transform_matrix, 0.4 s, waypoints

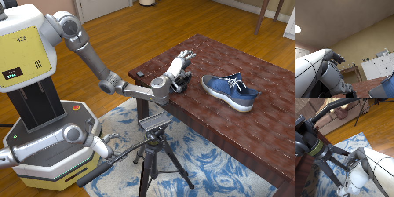R 487 216 463, -11 86 -50, 93 -10 -36, 74, tips 11 6 134, 25 96 136, 7 96 136, -11 96 131. L 408 709 637, -4 89 -45, 32 -42 -85, 82, tips 13 -16 134, 25 -112 135, 6 -117 135, -12 -117 130. Camera 1073 -51 1331, -59 43 -68, 60 80 -2
right matrix: 0.362 0.926 -0.106 0.487 0.498 -0.097 0.862 0.216 0.788 -0.365 -0.497 0.463; gripper: 0.074; thumb: 0.011 0.006 0.134; index: 0.025 0.096 0.136; middle: 0.007 0.096 0.136; ring: -0.011 0.096 0.131
left matrix: 0.948 0.315 -0.035 0.408 0.172 -0.417 0.893 0.709 0.267 -0.853 -0.449 0.637; gripper: 0.082; thumb: 0.013 -0.016 0.134; index: 0.025 -0.112 0.135; middle: 0.006 -0.117 0.135; ring: -0.012 -0.117 0.130

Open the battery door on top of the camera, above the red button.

right matrix: 0.362 0.926 -0.106 0.487 0.498 -0.097 0.862 0.216 0.788 -0.365 -0.496 0.463; index: 0.024 0.097 0.136; middle: 0.007 0.097 0.136; ring: -0.011 0.096 0.132
left matrix: 0.948 0.315 -0.032 0.411 0.169 -0.417 0.893 0.698 0.268 -0.852 -0.449 0.659; gripper: 0.083; index: 0.024 -0.112 0.135
